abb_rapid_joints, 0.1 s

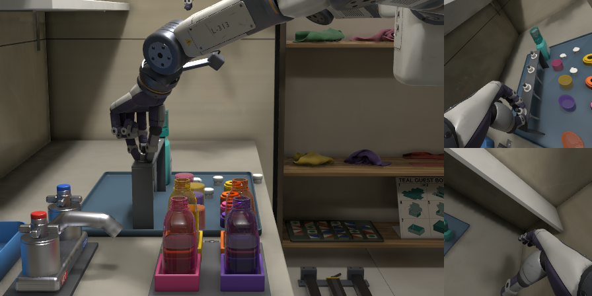R joints 83 50 -49 105 -115 100 -137, 569 -258 393, 0 0 -100, 100 0 0, 96, tips 15 -12 123, 21 106 124, 4 106 125, -13 107 122, -28 104 102. L joints 100 65 -120 93 114 -32 -31, 579 327 134, 4 -3 -100, -73 68 -5, 10, tips 15 -32 124, 24 -56 125, 6 -58 125, -10 -41 66, -22 -39 59. Torso joints 717. Base. Camera 244 1483 377, 16 -97 -19, -99 -17 0
T_ROB_R: MoveAbsJ [83.1,50.0,-49.3,105.2,-114.8,100.4,-136.9], vmax, fine, tool0;
T_ROB_R: g_MoveTo 96.0;
T_ROB_R: Set_thumb [15.0,-12.0,123.1];
T_ROB_R: Set_index [21.1,105.6,124.2];
T_ROB_R: Set_middle [4.0,106.3,125.3];
T_ROB_R: Set_ring [-12.5,106.7,121.6];
T_ROB_R: Set_little [-28.1,104.4,102.2];
T_ROB_L: MoveAbsJ [100.3,65.4,-120.0,92.8,113.7,-32.3,-30.6], vmax, fine, tool0;
T_ROB_L: g_MoveTo 9.9;
T_ROB_L: Set_thumb [15.2,-32.1,124.3];
T_ROB_L: Set_index [24.1,-56.3,125.5];
T_ROB_L: Set_middle [6.3,-57.6,124.7];
T_ROB_L: Set_ring [-9.7,-40.6,65.6];
T_ROB_L: Set_little [-21.7,-39.1,59.2];
Set_torso [716.6];
Set_base [0.0,0.0,0.0];

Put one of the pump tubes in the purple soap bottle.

T_ROB_R: MoveAbsJ [83.1,50.0,-49.3,105.2,-114.8,100.4,-137.0], vmax, fine, tool0;
T_ROB_R: Set_thumb [14.9,-12.0,123.1];
T_ROB_L: MoveAbsJ [100.6,65.5,-119.9,93.0,113.6,-32.6,-30.4], vmax, fine, tool0;
T_ROB_L: g_MoveTo 0.0;
T_ROB_L: Set_thumb [16.3,-46.5,120.4];
T_ROB_L: Set_index [23.1,-50.8,123.8];
T_ROB_L: Set_middle [6.2,-51.4,122.6];
T_ROB_L: Set_ring [-9.7,-40.6,62.6];
T_ROB_L: Set_little [-20.7,-39.1,56.2];
Set_base [0.0,-0.1,0.0];
